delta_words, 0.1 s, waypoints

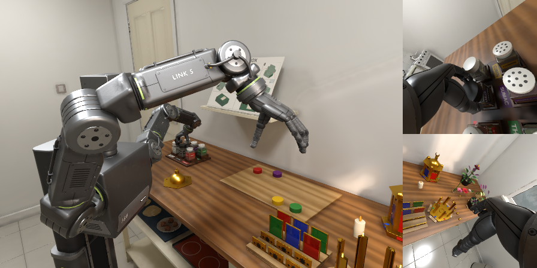R 153 193 535, 0 100 0, 96 0 -28, 81, tips 13 -10 103, 18 89 104, 3 90 105, -11 90 102, -24 88 86. L -144 539 1572, -1 100 0, 88 1 -48, 53, tips 13 -6 105, 20 -72 106, 5 -72 106, -8 -33 55, -18 -33 50. Base. Camera 1491, -1 29 96, 100 5 0

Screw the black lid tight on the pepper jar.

R left 2 up 1 near 1 tipaway 0 L left 1 ccw 1 open 1t500500500i500500500m500500500r500499499l500500500 B500500500
